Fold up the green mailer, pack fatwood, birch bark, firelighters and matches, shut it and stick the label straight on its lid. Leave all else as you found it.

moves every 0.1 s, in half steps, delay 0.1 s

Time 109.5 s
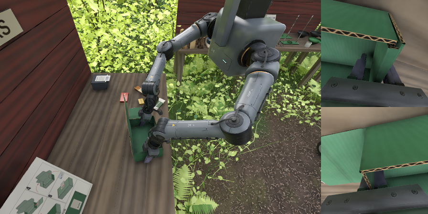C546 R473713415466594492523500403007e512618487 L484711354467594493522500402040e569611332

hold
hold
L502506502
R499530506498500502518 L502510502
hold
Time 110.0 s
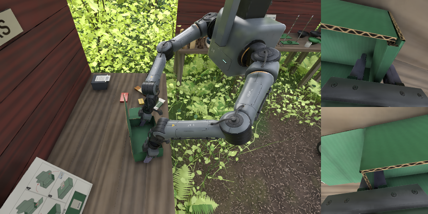C546 R473713415466594492523500403007e512618487 L484712354467594493522500402040e568612333

hold
hold
hold
hold
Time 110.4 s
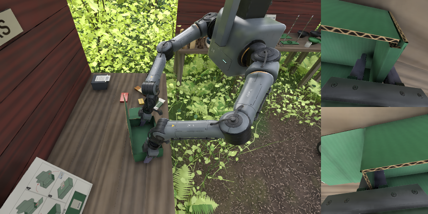C546 R472713416465594492523501403021e511618488 L484712355467594493522501402040e568612333

hold
L503502496
hold
hold
L503502496498500500536
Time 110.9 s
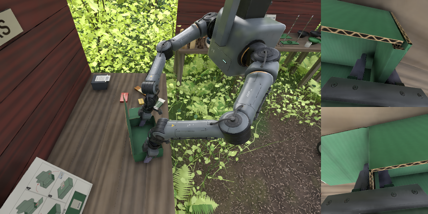C546 R472713416465593492523500403022e511618488 L484712355467594493522501402040e568612333

hold
hold
hold
hold
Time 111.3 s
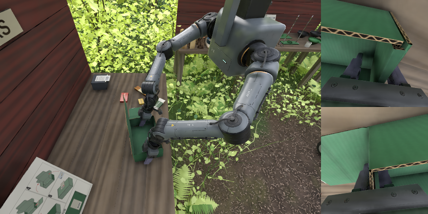C546 R472713416465593492523500403022e511618488 L484712355467594492522500402071e568612333

hold
hold
hold
L502502498500500500518
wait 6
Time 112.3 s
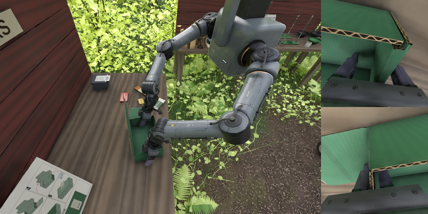C546 R472713416465593492523500403022e511618488 L484712355467594493522500402081e568612333

hold
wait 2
R503528496 L507500497
R501522494 L514496498500498500500
R501518494 L515496504498496500500
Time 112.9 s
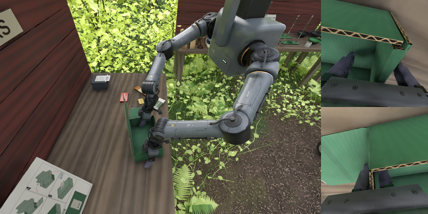C546 R472713416466593492523500403022e511618488 L484712355467594493522500402094e569612332

R499514492 L506496515492496499500
R497508491 L496496524488496498500
R497504491 L492496527486494498500
R503496494 L494502523488494498500
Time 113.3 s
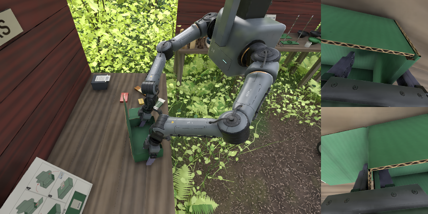C546 R472713415465593492523500403025e511618487 L485711359468594486525494403094e565613335

R511488496 L499508516
R519480497500498500500 L507516509496500497500
R525480496 L509522506e493506509
R527472484 L509524506e497504504
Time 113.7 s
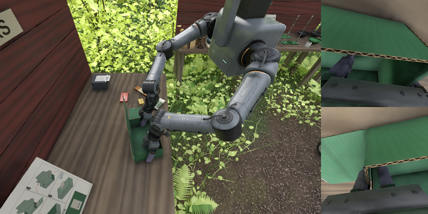C546 R475710414465593491524500403025e510617488 L485712362469593481527489404093e562614338

R532462467
R541466456
R553486458 L510522504496500497500
R551500472
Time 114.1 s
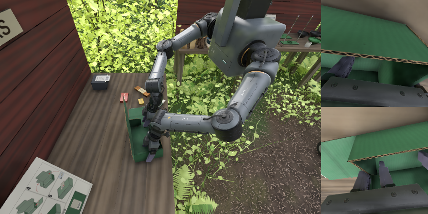C546 R482703406465593491524499403025e513615481 L485712362469593482527491404093e563613337

R536504488
R510502500 L509522506
R480494513e491486505
R459480530
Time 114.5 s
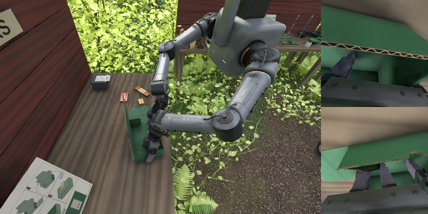C546 R486702403466593491525499403025e513614480 L485712362468593482527491404093e563613337

R454462547
R463456565
R469460580
R477472583502496498500
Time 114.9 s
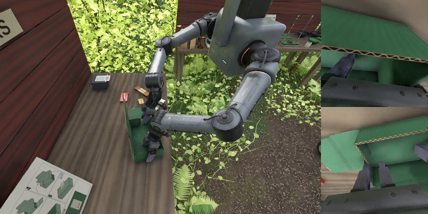C546 R477694414465593491524499403025e506610494 L485712362468593482527491404093e563613337

R483484570504488499500
R489496555505480497497e483484554
R493504543507474495500
R492508535507470495500
